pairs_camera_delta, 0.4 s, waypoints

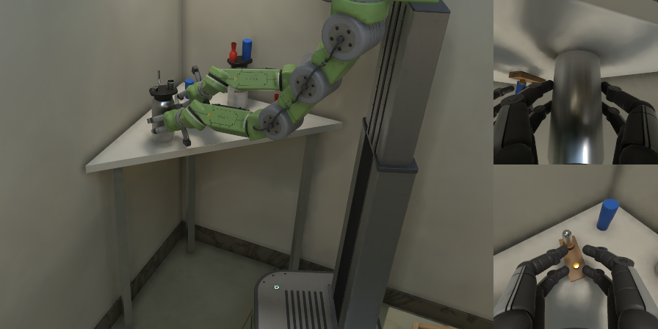R -209 -226 2180, -47 19 86, 82 -28 50, 21, tips 18 -18 147, 18 18 147, -18 18 147, -18 -19 146. L -276 -142 2045, -52 2 85, -82 29 -50, 67, tips 18 43 146, 18 -40 147, -18 -40 147, -18 43 147. Base. Camera 1942, 6 -82 -57

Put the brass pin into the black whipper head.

R: position x=-8 y=+7 z=+18 rotation rx=+0.4 ry=-0.2 rz=-0.4 grip=-1 thumb thumb_x=+0 thumb_y=+0 thumb_z=+0 index index_x=+0 index_y=+0 index_z=+0 middle middle_x=+0 middle_y=+0 middle_z=+0 ring ring_x=+0 ring_y=+0 ring_z=+0 | L: position x=+0 y=+0 z=+0 rotation rx=+0.1 ry=+0.0 rz=+0.1 grip=-15 thumb thumb_x=+0 thumb_y=-18 thumb_z=-3 index index_x=+1 index_y=+30 index_z=-6 middle middle_x=+1 middle_y=+30 middle_z=-7 ring ring_x=+1 ring_y=-33 ring_z=-7 | base forward=+0 left=+0 turn_left=+0.0
